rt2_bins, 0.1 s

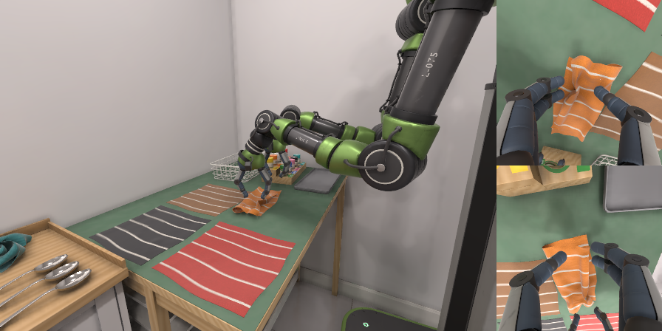R 526 -124 862, -5 0 -100, -100 4 5, 36, tips 0 -27 145, 12 25 146, -12 26 146. L 529 76 846, -5 -2 -100, 97 24 -6, 44, tips 0 31 145, 12 -30 146, -12 -30 146. Base. Camera 209 728 1127, 45 -86 -25, -89 -45 -4

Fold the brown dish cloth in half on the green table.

0 128 128 128 128 128 128 181 128 128 128 128 128 128 128 128 128 132 132 131 129 126 125 165 128 128 128 128 128 128 128 128 128 128 128 128
